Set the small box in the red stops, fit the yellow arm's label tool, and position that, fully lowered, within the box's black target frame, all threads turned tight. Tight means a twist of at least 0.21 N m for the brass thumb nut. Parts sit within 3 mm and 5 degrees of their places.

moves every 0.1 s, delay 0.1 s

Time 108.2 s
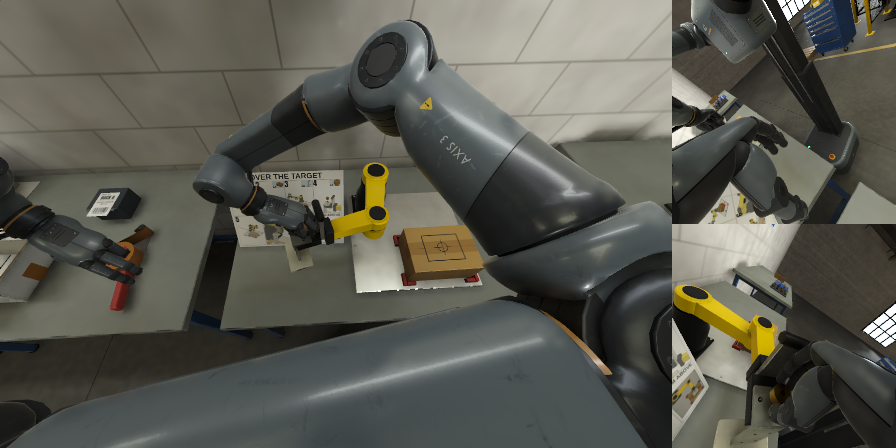C558 R480626322512599504598489483029t516524624i526569625m506569625r487540566e521535317 L379619293500600500404500528077t517500624i528407625m506407625r487459566e375537227 E487558

R500500500500503500500
R500500500501506500500t500503500i499494500m500495500
R500500500501510501500t500500499i500499500
R500501500503522501500t501510497i500495498m500496498
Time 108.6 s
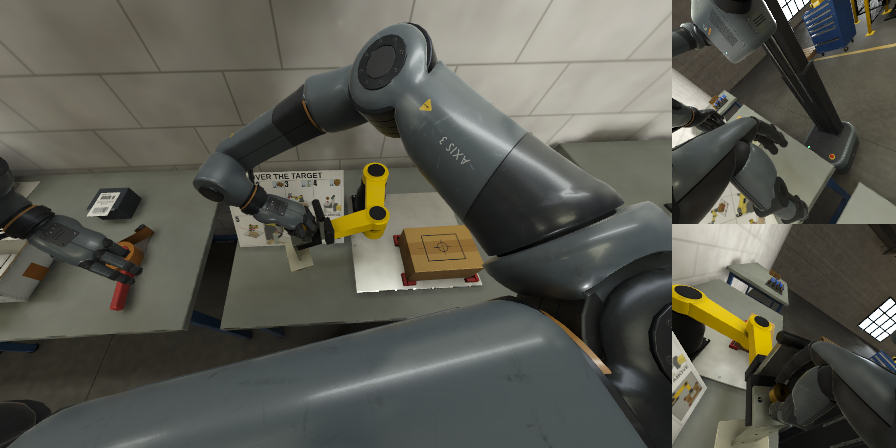C558 R480625322512599504597489476024t516525624i525566625m506565625r487540566e521536318 L379619293500600500404500528077t517500624i528407625m506407625r487459566e375537227 E487558

R499501500505540502500t502519495i499491497m500493497r500500497
R499500500506552502500t503525492i499488496m500490495
R500500500506555503500t503524493m500490496r500500497e530505512
R500500501506556503500t503523493i499487496r500500497
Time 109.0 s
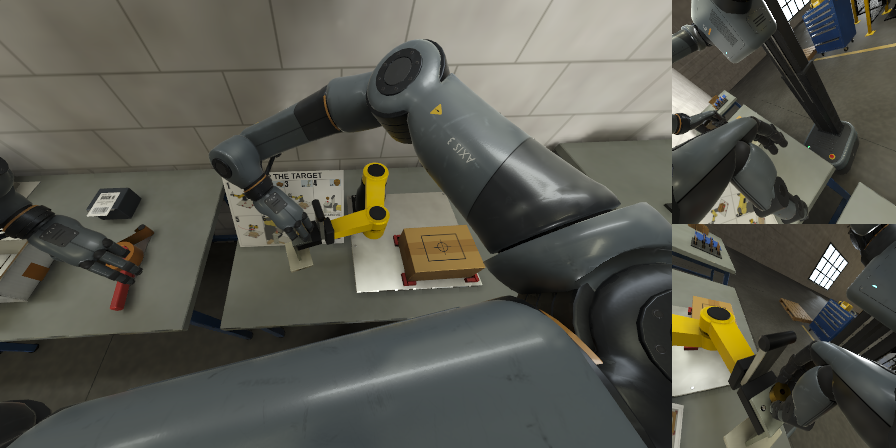C558 R479626322512599504565495425020t516528623i525566625m506564624r487540564e527540321 L379619293500600500404500528077t517500624i528407625m506407625r487459566e376537227 E487558

R500500501507556503500r500500497
R500500501507556503500r500500497
R500501501507556503500
R500501501507555503500i499488497r500501497
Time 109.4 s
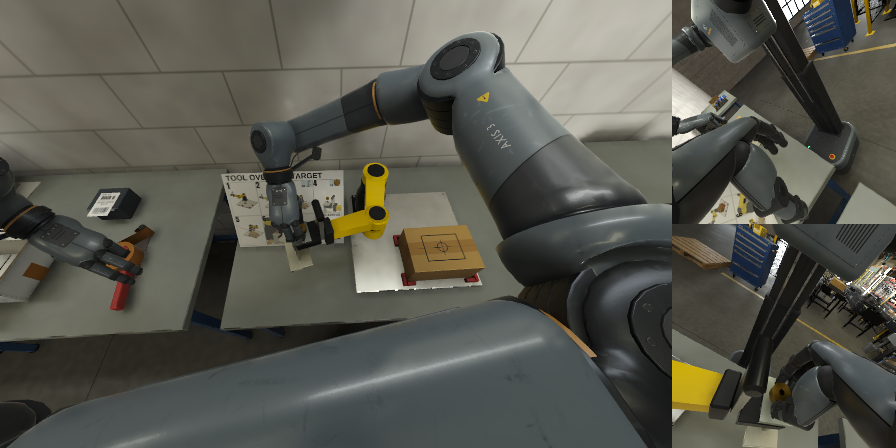C558 R479626323512599504488505401020t516528624i525565624m506563623r487540560e544540325 L379619293500600500404500528077t517500624i528407625m506407625r487459566e375538227 E487558

R500500501507553503500
R500500501505540502500
R500500500502519501500m500493498r500501499e515489497
hold
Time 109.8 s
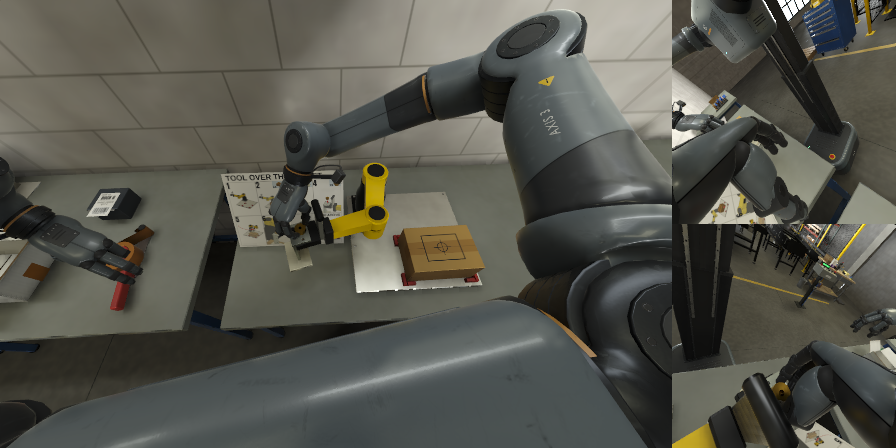C558 R479626323512599503430510430020t516527624i525565624m506563623r487541558e561535325 L378619293500600500404500528077t517500624i528407625m506407625r487459566e375538227 E487558

R500500500501500500500t503517495i499492498m500496499r500501499
Rt504519495r500501499
Rt504521493i499491497m500495498
Rt502511498i500495499m500497499
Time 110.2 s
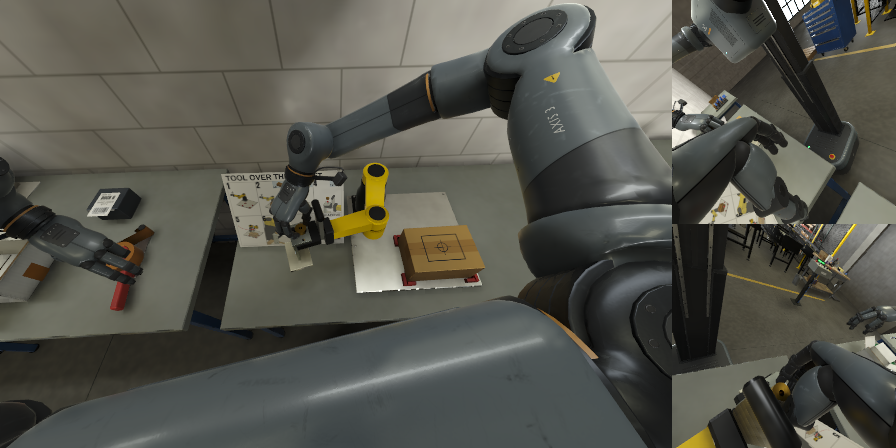C558 R479626323512599503429510431020t516527624i525565625m506563624r486543556e563534325 L379619293500600500404500528077t517500624i528407625m506407625r487459566e375538227 E487558

R500501500500498500500t499500500i500499500m500499500r500499501
R500501500500494499500t500499500i500501500m500501500
R501500500499489499500t500499500i500501500m500502500
R500500500498477499500t500498500i500502500m500503500
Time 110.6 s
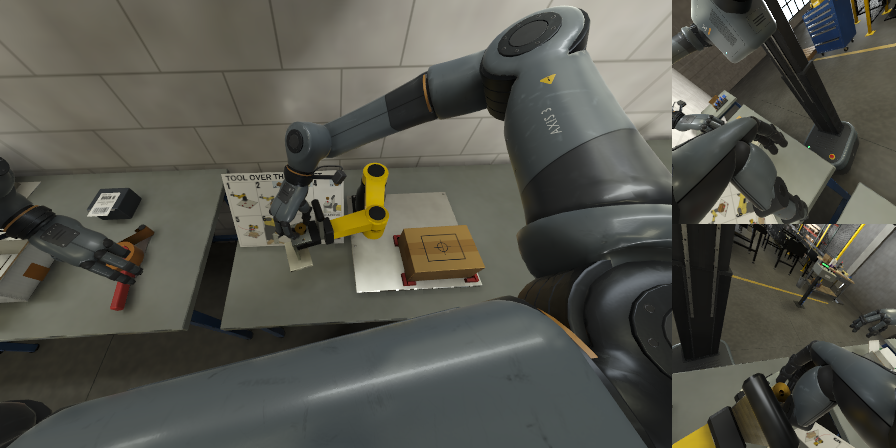C558 R479626323512599503433510426023t516525624i525567625m506563624r487542557e562534325 L379619293500600500404500528077t517500624i528407625m506407625r487459566e375538227 E487558

R500501499496460498500t500497500i500502500m500503500
R500500499494448497500i500503500m500503500
R499500499493444497500
R499499499493444497500i500501500
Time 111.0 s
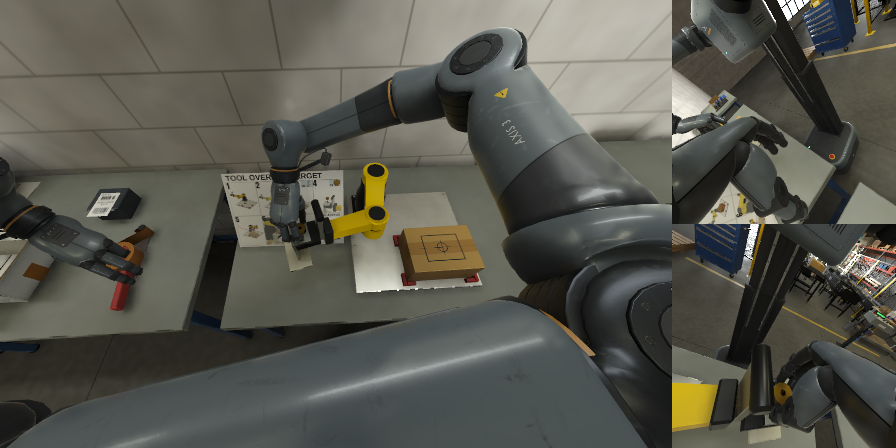C558 R479626323511599503488505401029t516523624i526570625m506567624r487542557e550539326 L378619293500600500404500528077t517500624i528407625m506407625r487459566e375538227 E487558

R500499498494444497500m500501501r500499504
R501499498494444497500t501501500i500499500r500499505
R501499499494443497500m500501501r500499505e461491486
R501499499494445497500m500501500r500499505
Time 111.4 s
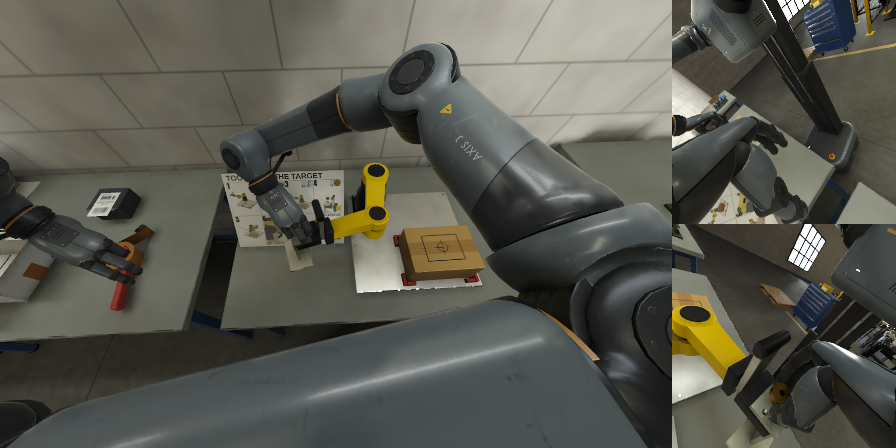C558 R479626322511599503565495425030t516523624i526570625m506569625r487541561e531542322 L379619293500600500404500528077t517500624i528407625m506407625r487459566e375538227 E487558

R501500500494447497500r500500504
R501500500496459498500r500500503
R500500500498480499500
hold
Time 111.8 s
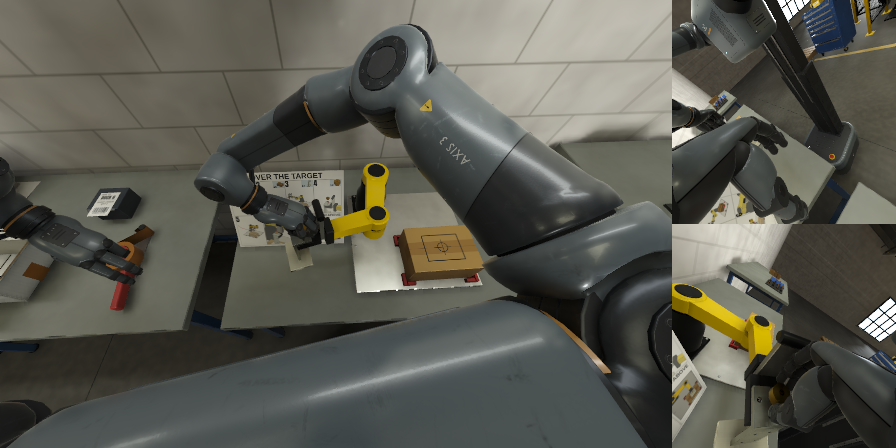C558 R480626323512599503598489481030t517523624i526569625m506569625r487540566e521536318 L379619293500600500404500528077t517500624i528407625m506407625r487459566e376538227 E487558

hold
R501500500
hold
hold
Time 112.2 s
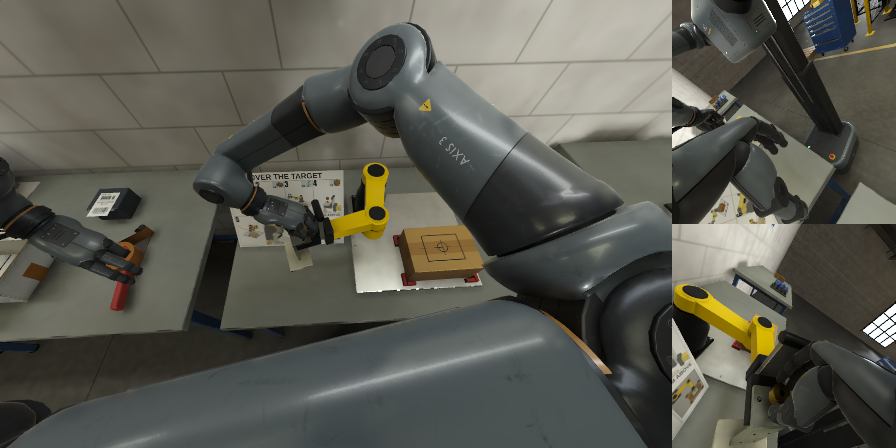C558 R480626322512599503598489482030t517523624i526569625m506569625r487540566e520536317 L379619293500600500404500528077t517500624i528407625m506407625r487459566e375538227 E487558

R500500500501501500500t500502500i499495500m500495500
R500500501501504500500
R500500501501508501500i499494500m500495500
R500500500502515501500i500499500m500495500
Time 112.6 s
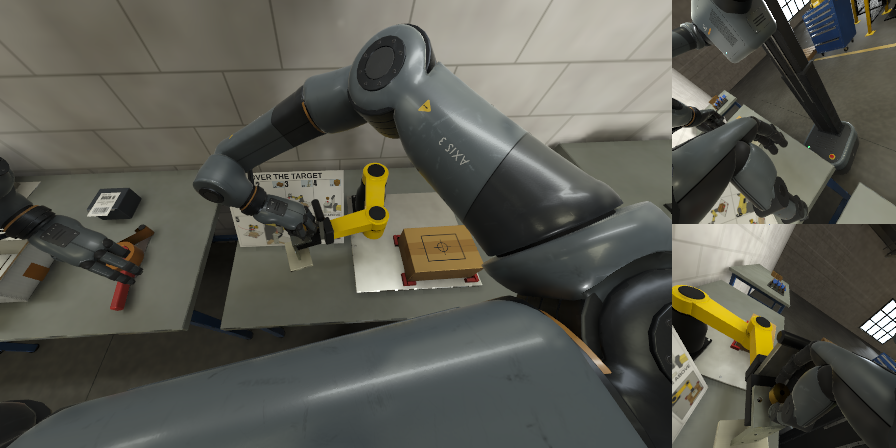C558 R480626323512599504597489478025t517524624i525566625m506565625r487540566e521536318 L379619293500600500404500528077t517500624i528407625m506407625r487459566e375538227 E487558

R499501500504531501500t501506499i500497499m500498499
R499501500505547502500t501514496i499493497m500494497r500500498
R499500501506555503500t502522494i499488496m500492496r500500497
R500500501506556503500t503522493i499486496m500491496e532503512
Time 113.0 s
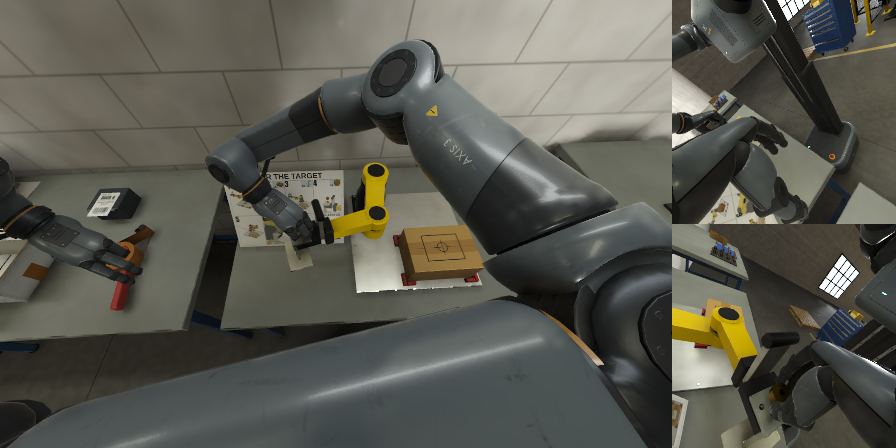C558 R479626323512599504573494432020t516527623i525566625m506563624r487540565e525540320 L379619293500600500404500528077t517500624i528407625m506407625r487459566e376538227 E487558

R500500501507556503500r500500497
R500500501507556503500r500500497
R500500501507556503500m500492497
R501500501506556503500r500500497
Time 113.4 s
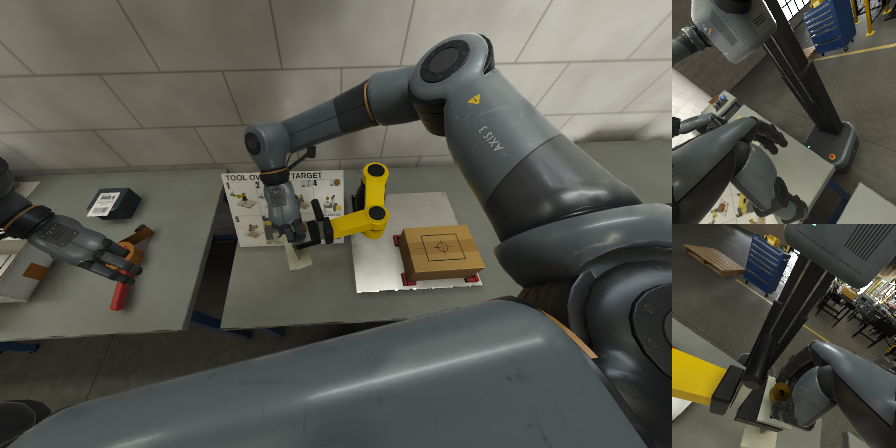C558 R479626323512599504499504400019t515527623i525565625m506562623r487540561e541540325 L379619293500600500404500528077t517500624i528407625m506407625r487459566e375537227 E487558

R501500501506554503500
R501499501506548503500
R501499501505530502500t505522493m500493498r500501498
R501499500502511501500
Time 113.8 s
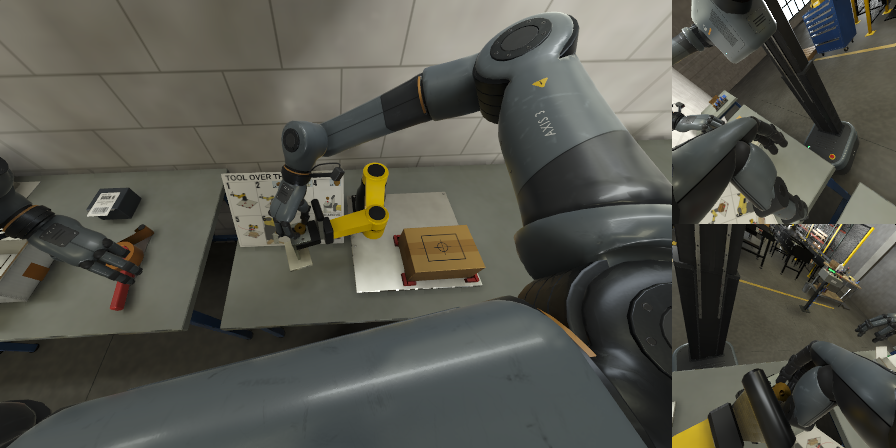C558 R479626323512599503432510427019t515527624i525565625m506562623r487540559e560536325 L378619293500600500404500528077t517500624i528407625m506407625r487459566e375537227 E487558

hold
Rr500501499
hold
hold
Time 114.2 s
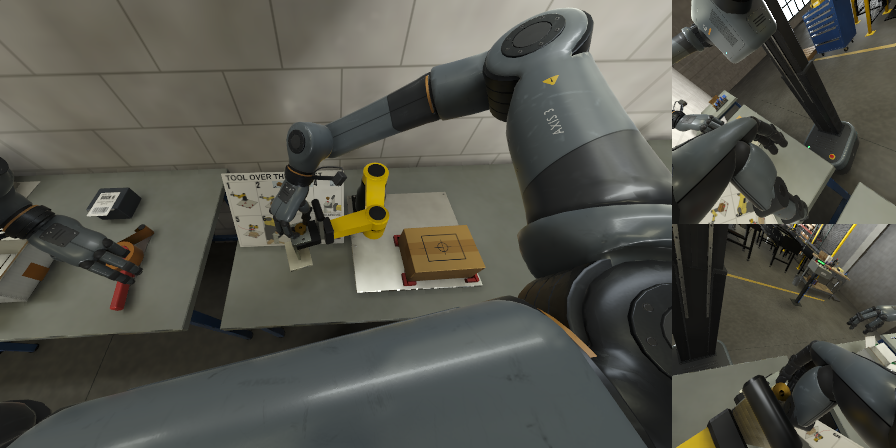C558 R479626323512599502429510430019t515527624i525565625m506561624r487542557e563535325 L379619293500600500404500528077t517500624i528407625m506407625r487459566e376537227 E487558

hold
R502499500
Rt505520494i499489497m500495498r500501499
Rt505517495i499490497m500496498
Rt505519494i499489497m500495498
Rt505522493i499487496m500494498
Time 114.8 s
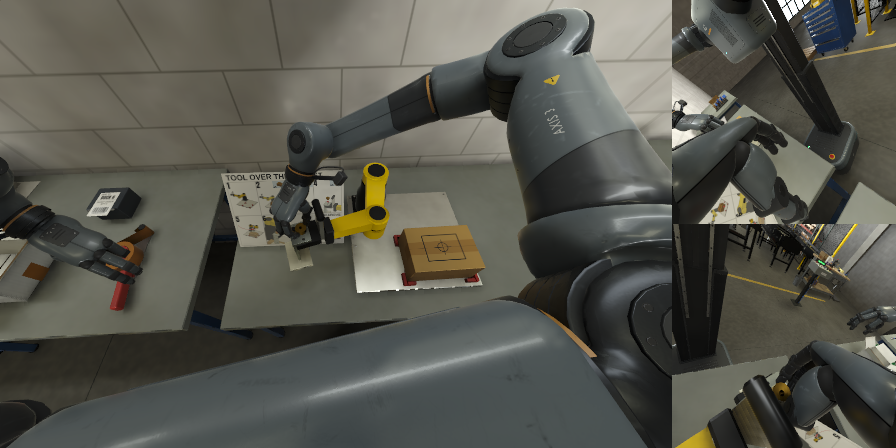C558 R479626323511599502429510430020t516527624i525565625m506562624r486543556e563535325 L379619293500600500404500528077t517500624i528407625m506407625r487459566e376537227 E487558

Rt502511497i499493498m500497499
R501499500501499499500t500499500i500499500m500499500
R501499500500495499500t500499500i500501500m500501500
R501500500499489499500t500498500i500501500m500502500
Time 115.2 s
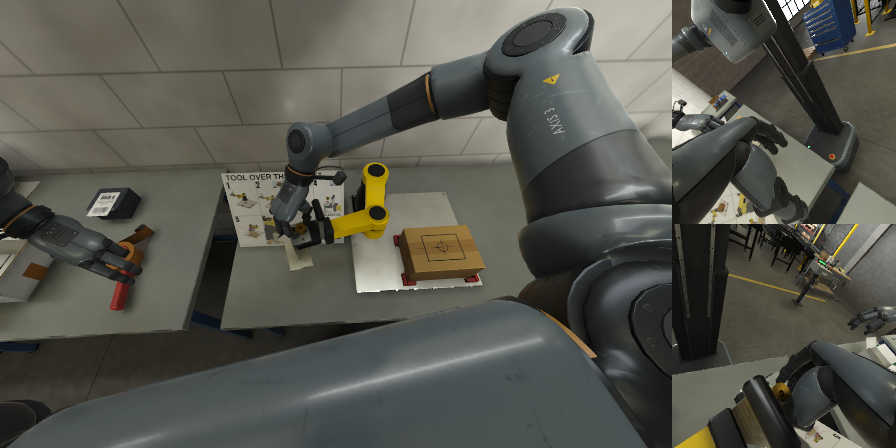C558 R479625323512599503430510429022t516526624i525566625m506562624r486543556e563535325 L379619293500600500404500528077t517500624i528407625m506407625r487459566e376537227 E487558

R501501500498476499500t500498500i500502500m500502500
R501501500496459498500t500497500i500502500m500503500
R500500499494448498500t500497500i500502500m500503500
R500500499493445497500i500501499m500503499
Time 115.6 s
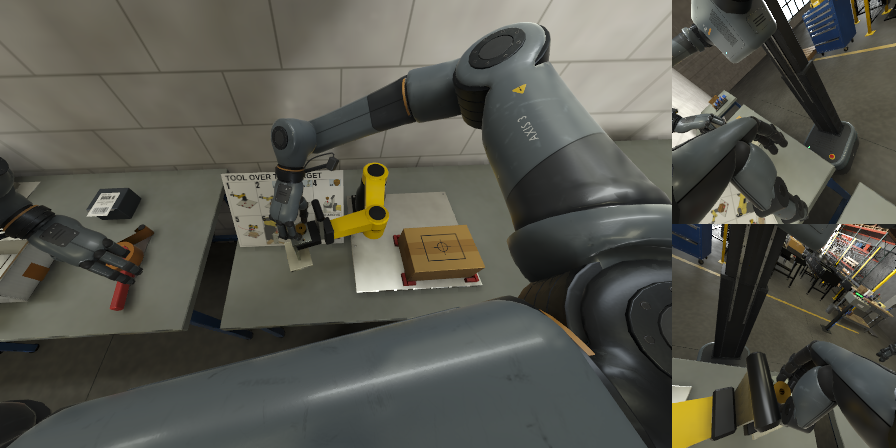C558 R479626323511599504469507405028t516523624i526570625m506566624r486543556e555538326 L379619293500600500404500528077t517500624i528407625m506407625r487459566e375537227 E487558

R500500499494444497500e448504493
R500499498494444497500t501500500m500502500r500498504
R500499498494444497500i500499500m500501501
R501499499494444497500t500501500r500499505
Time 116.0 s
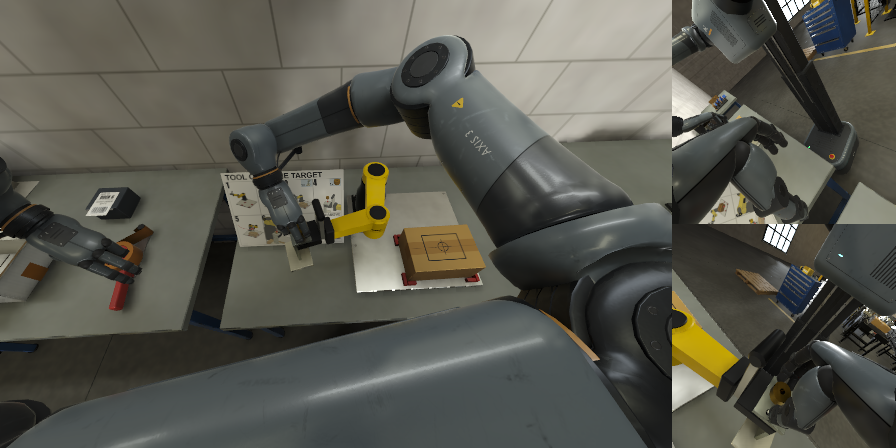C558 R479625323511599503549497413031t516522624i526570624m506569624r487542558e535540323 L379618293500600500404500528077t517500624i528407625m506407625r487459566e376537227 E487558

R501500500494446497500t500501500r500499505
R501500500495448497500t500501500r500499505
R501500500496460498500t500501500r500499504
R500499500498480499500m500501500r500500503
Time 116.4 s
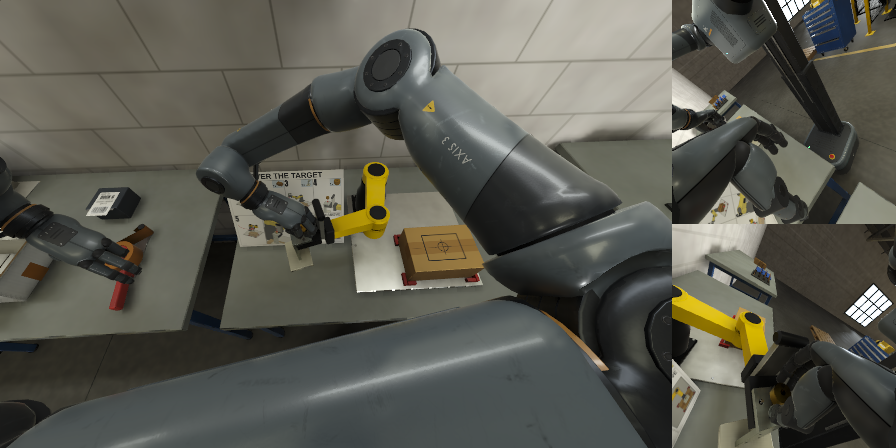C558 R480625323512599503596489473030t516523624i526569624m506569624r487540564e523537319 L379618293500600500404500528077t517500624i528407625m506407625r487459566e376537227 E487558

R500500500
hold
hold
hold
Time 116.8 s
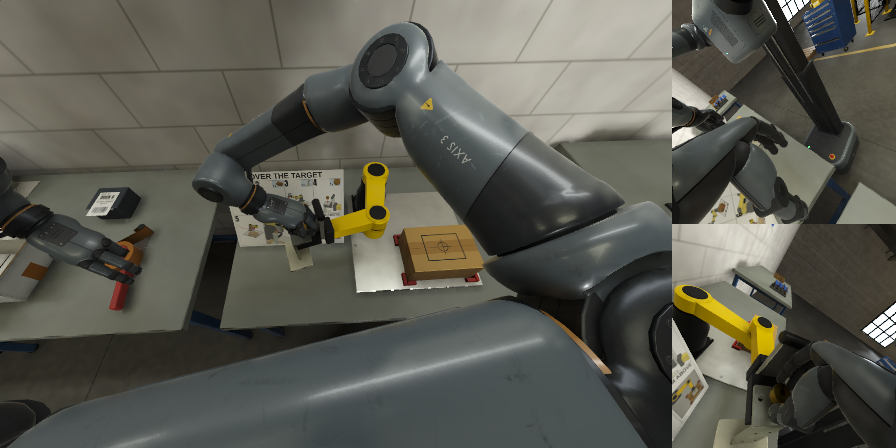C558 R480625323512599503598489482030t516523624i526569624m506570624r487540566e521536318 L379618293500600500404500528077t517500624i528407625m506407625r487459566e375537227 E487558

hold
R499500499
hold
hold
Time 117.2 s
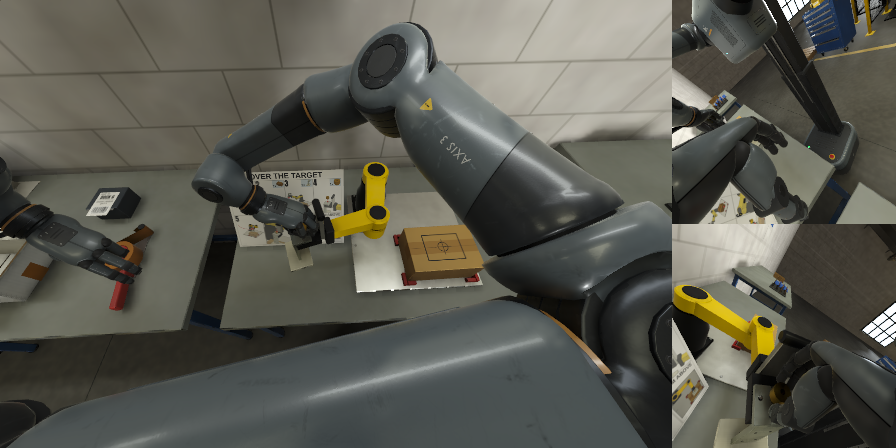C558 R479625323512599503598489482030t516524624i526569624m506570624r487540566e521536318 L379618293500600500404500528077t517500624i528407625m506407625r487459566e375537227 E487558

hold
R500500499500502500500t500505500i500496500m500495500
R500500499501504500500
R500500499501508501500t500505500i500499500m500495500
R500500499502515501500t500501500m500499500
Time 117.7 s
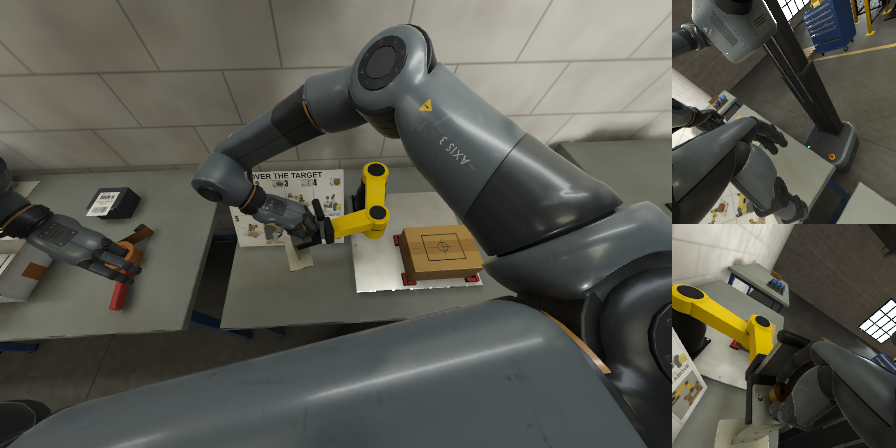C558 R479625322512599504597489478024t516526624i525568625m506566625r487540566e521536318 L379618293500600500404500528077t517500624i528407625m506407625r487459566e375537227 E487558

R499500499504531502500t501509498i500495499m500496499r500500499
R499501500506547502500t502517495i499490498m500493497r500500497e518510509
R500501501506555502500t503522493i499487497m500491496
R501500502506556502500i499487496r500500497
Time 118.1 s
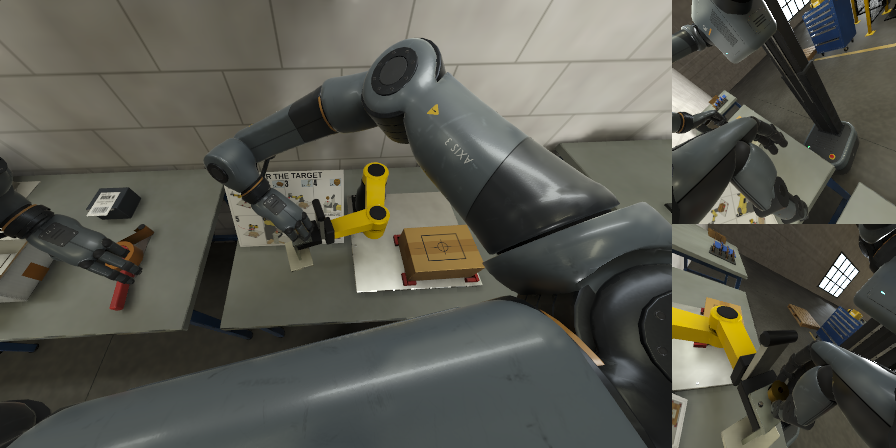C558 R479626322512599504572494431019t515530623i525568625m506562623r487541564e525540320 L379619293500600500404500528077t517500624i528407625m506407625r487459566e376538227 E487558

R501500501506556503500t505520494i499486496m500493498r500500497
R501500501507556503500
R501500501507556503500t505521493r500500497e549491507
R501500501507555503500m500495498
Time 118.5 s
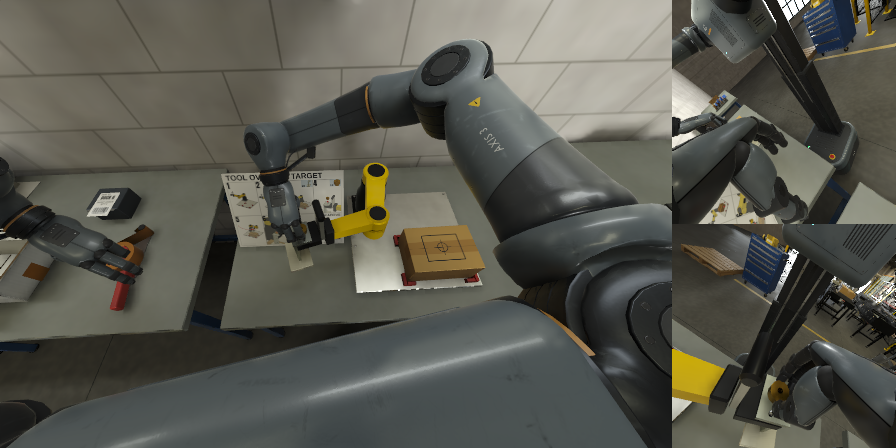C558 R478626323513599504498504400018t515529623i525567624m506560623r487541561e541542325 L379619293500600500404500528077t517500624i528407625m506407625r487459566e375538227 E487558

R501500500507553503500t506522493r500501497
R501500500506548503500
R501499499503530502500
Rr500501498
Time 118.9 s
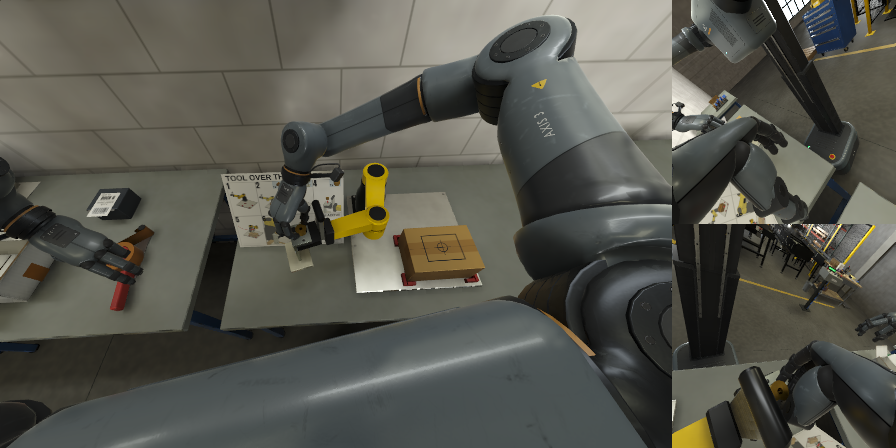C558 R479626323512599503432511428018t515529623i525566624m506560623r487541558e560536325 L378619293500600500404500528077t517500624i528407625m506407625r487459566e375538227 E487558

R500499498501501501500
hold
hold
R500499499501498500500t504517495i499491498m500498499
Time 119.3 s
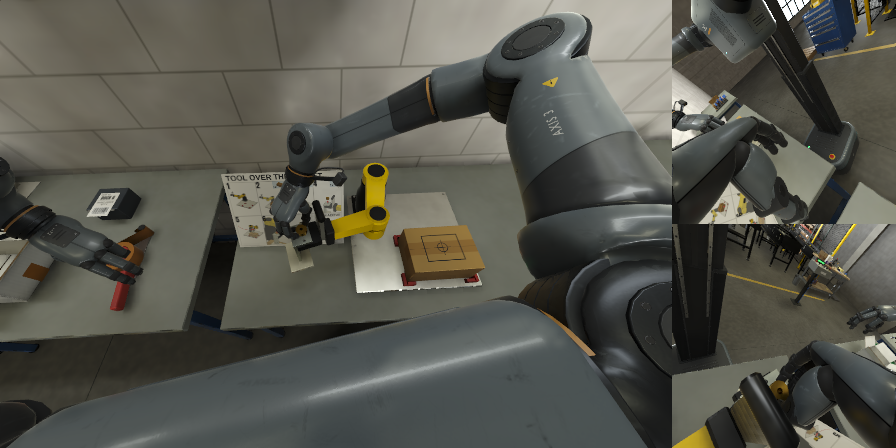C558 R479626323512599503429510431018t515529624i525566624m506560623r486542556e563536324 L379619293500600500404500528077t517500624i528407625m506407625r487459566e375538227 E487558

R499500499501496499500t501506499i500497500m500499500
R499500499500492499500t500499500i500501500m500501500
R500499499498484499500t500499500
R500500499496468499500t500499500i500502500m500502500
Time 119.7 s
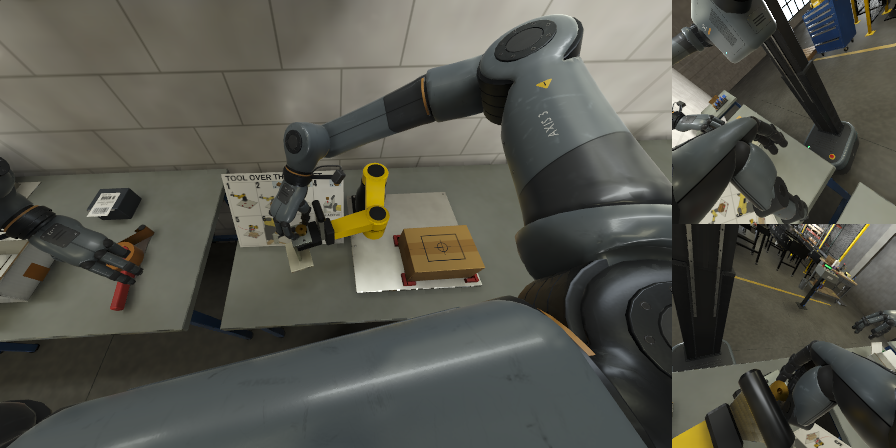C558 R479626323512599503435510424021t515527624i525568625m506560623r486542556e562536325 L379619293500600500404500528077t517500624i528407625m506407625r487459566e375538227 E487558

R500500499495453498500t500499500i500502500m500503500
R499500499494445497500t500497500i500503500m500504500e450510499
R499500499494444497500m500504500
R500500498494444497500
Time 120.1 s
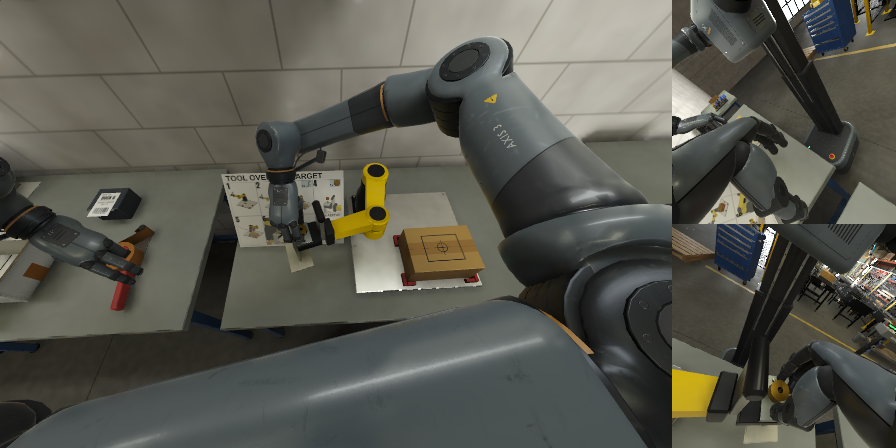C558 R479626323511599503499503400027t515524624i526571625m506564623r486542556e547541325 L379619293500600500404500528077t517500624i528407625m506407625r487459566e375538227 E487558

R501500498494444497500i500499500m500502501r500499502
R501499499494444497500
R501499499494444497500e465489486
R501500500494445497500i500499500r500500501
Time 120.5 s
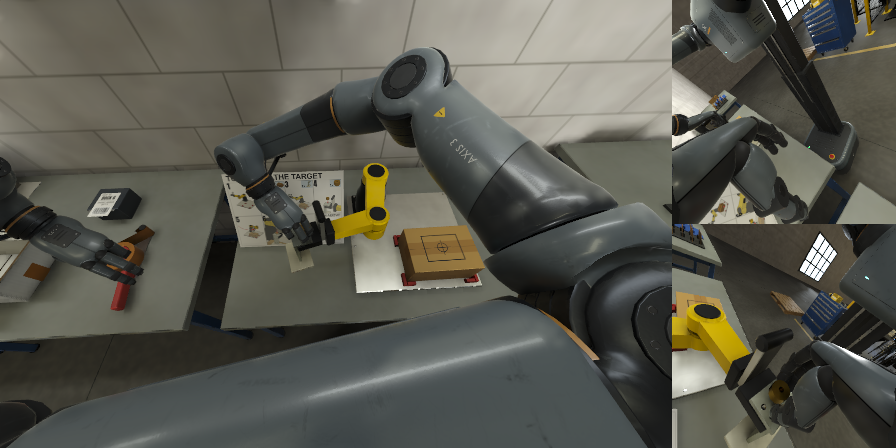C558 R479626322511599503573493432029t515523624i526571625m506567624r487541558e529542322 L379619293500600500404500528077t517500624i528407625m506407625r487459566e375538227 E487558

R501499500495451498500i500498500
R501499500497469499500
R501500501i500498499m500499499
hold
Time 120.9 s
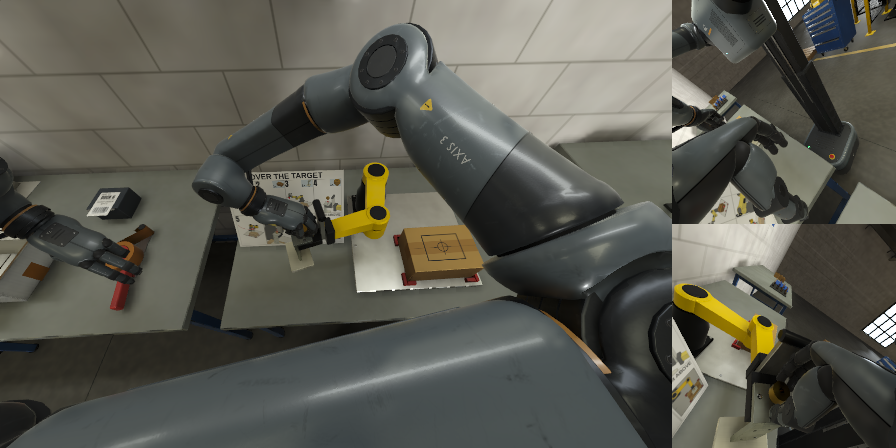C558 R480625322512599503598489484029t515523624i526570625m506567624r487541559e521536318 L379619293500600500404500528077t517500624i528407625m506407625r487459566e376537227 E487558

hold
Ri500499500
Ri500500501
R500500499501501500500t502507500m500502502r500499508
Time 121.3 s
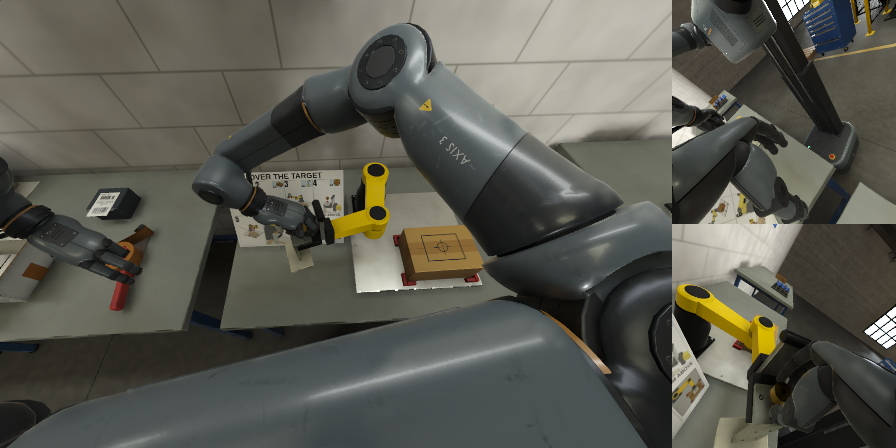C558 R479626322512599503598489484029t515523624i526569624m506567623r487542559e521536317 L379619293500600500404500528077t517500624i528407625m506407625r487459566e375537227 E487558

R501500500501503500500i500502500m500502501
R501500501501506500500t501507500
R501500501501510500500t500502499i500499500m500499500
R501500500502522501500t501509497i499494499m500495499r500500499
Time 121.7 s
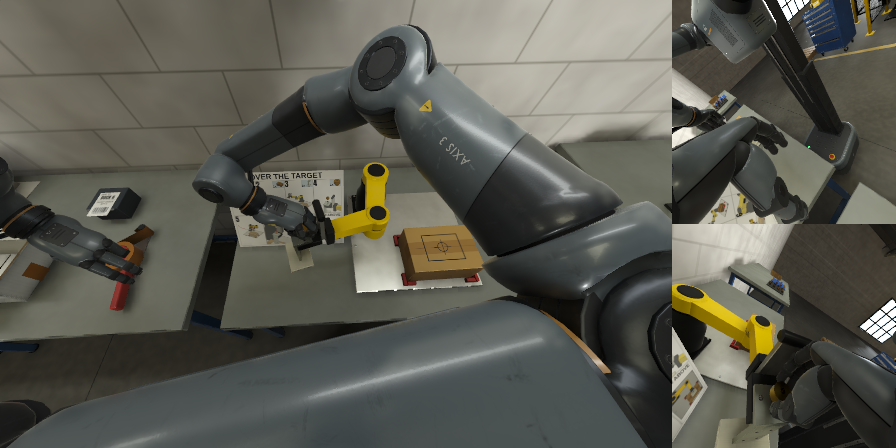C558 R479626322512599504597489477025t516528624i526571624m506569624r487540566e521536318 L379619293500600500404500528077t517500624i528407625m506407625r487459566e376537227 E487558

R501501500505540502500t503517494i499490498m500492497r500500497
R501500501506552503500t503523492i499488497m500490496
R500500501506556503500m500492497r500500497
R500500501507556502500t503521493r500500497e537504512
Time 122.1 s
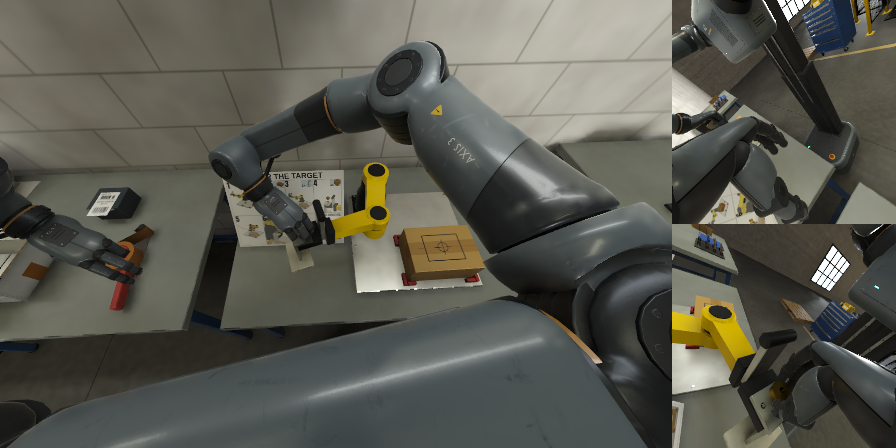C558 R479626322512599504567495426020t515530623i525569624m506566623r487541564e527541321 L379619293500600500404500528077t517500624i528407625m506407625r487459566e376537227 E487558

R500500500507556502500
R500501500507556503500r500500497e548494509
R500501501507557504500m500494498
R500500501507556504500m500495499r500501497
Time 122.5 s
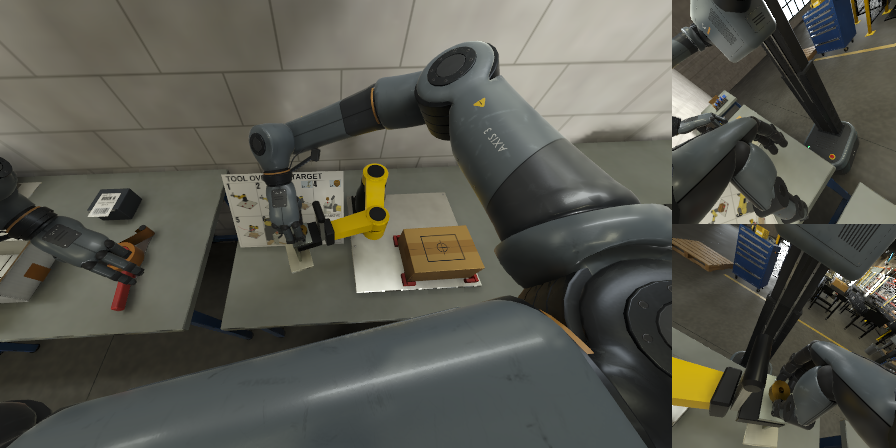C558 R479627323513599504490505401019t515530623i525568624m506564623r487541560e544543325 L379620293500600500404500528077t517500624i528407625m506407625r487459566e375538227 E487558

R500500500506554503500e546483497
R499500500504541502500
R499499499502520501500t505521493m500497499r500501498
hold
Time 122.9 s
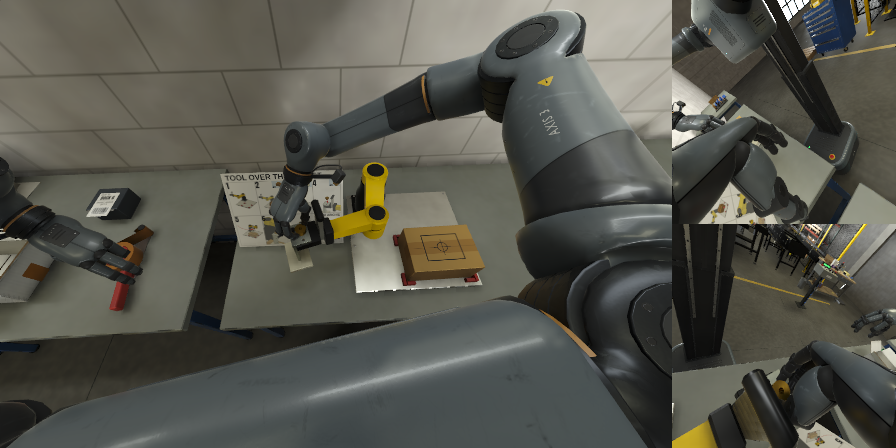C558 R479626323512599503430511429019t515530623i525568624m506563623r487542558e561535325 L378618293500600500404500528077t517500624i528407625m506407625r487459566e375538227 E487558

R498500499
hold
R500500499500500500500
hold
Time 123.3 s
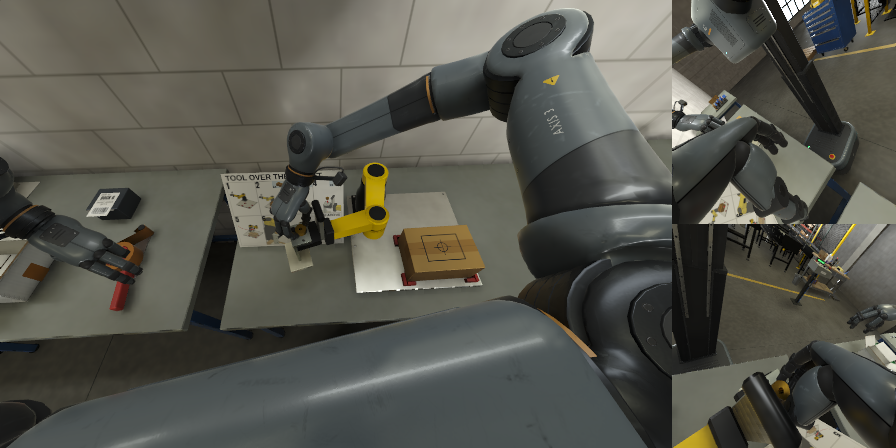C558 R479626323512599502429510431019t516530623i525568624m506563623r486542556e563535324 L378619293500600500404500528077t517500624i528407625m506407625r487459566e375537227 E487558

hold
hold
R499500499501498499500t502513496i499493498m500498499
R498500499501496499500t500502500i500499500m500499500
R498500498500490500500t500499500i500501500m500501500
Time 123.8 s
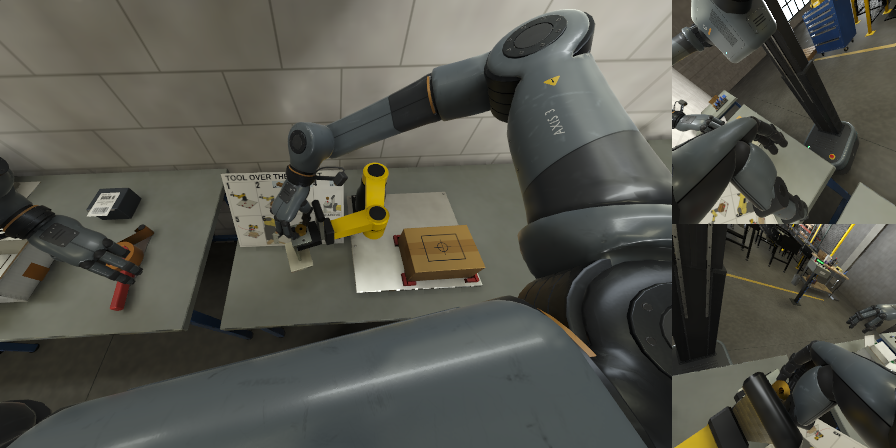C558 R479626323512599502429510431019t516530623i525568624m506563623r486542556e563535325 L378619293500600500404500528077t517500624i528407625m506407625r487459566e375537227 E487558

R499500499499483500500t500499500i500502500m500502500
R499500499497467498500t500499499i500503500m500503500
R499500499495452497500m500503500
R499500498493445497500t500499500i500501500m500501500
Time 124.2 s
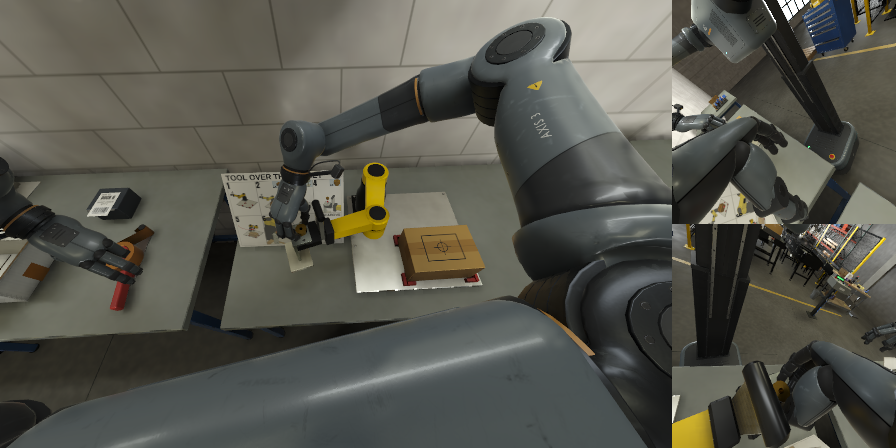C558 R479626323512599504450509414024t515527623i526570624m506565623r486542556e557538326 L378619293500600500404500528077t517500624i528407625m506407625r487459566e375537227 E487558

R499500498493444497500i500498500
R500499498494444497500i500497500
R501499499494443497500t501498500i500498500m500501501r500499503
R502499499494443497500m500502501r500499505e458494487
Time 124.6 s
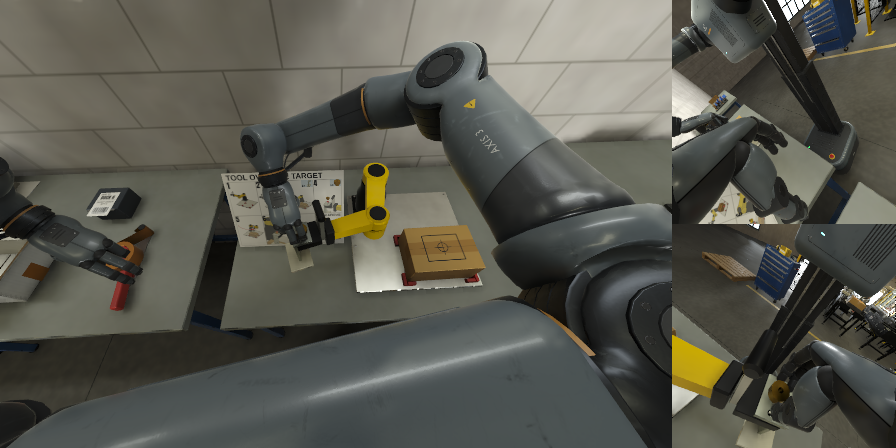C558 R479626322511599503529500404025t515526623i526570624m506566623r486542556e538542324 L379619293500600500404500528077t517500624i528407625m506407625r487459566e376537227 E487558

R502499500494444497500i500499500
R501499500494445497500r500499503
R501500500495450497500m500501500r500499503
R501499501497468498500r500499503
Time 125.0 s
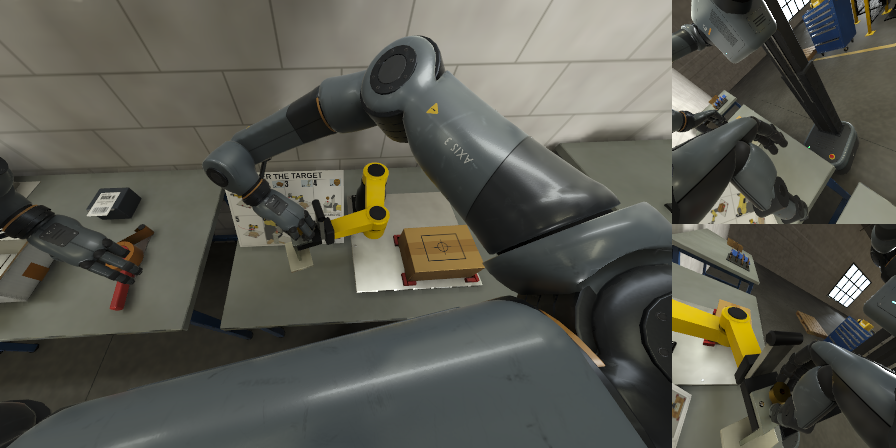C558 R480626322511599503590491457028t516524623i526569624m506568624r487541561e524539319 L379619293500600500404500528077t517500624i528407625m506407625r487459566e376537227 E487558

R501499501499488499500
hold
hold
Ri500501500r500500501
